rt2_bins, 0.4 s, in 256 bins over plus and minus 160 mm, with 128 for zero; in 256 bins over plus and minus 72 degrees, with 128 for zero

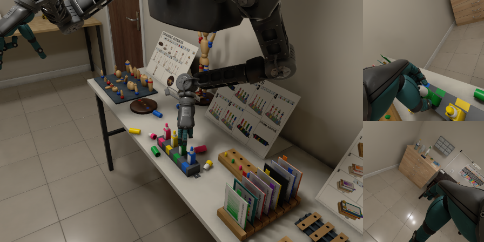R 511 -141 1302, 0 0 -100, 100 0 0, 96, tips 15 -12 123, 23 106 124, 6 106 125, -10 40 66. L 70 49 915, 0 1 -100, -68 -73 -1, 34, tips 15 -23 124, 24 -71 125, 6 -72 125, -10 -40 66. Base. Camera 683 706 1585, -57 -62 -54, -74 67 1

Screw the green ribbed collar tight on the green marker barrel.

0 128 128 128 128 128 128 0 128 128 128 128 128 128 128 128 128 128 128 128 127 128 126 128 128 116 195 128 123 128 128 132 128 128 134 128 128 128 128 128 128 128
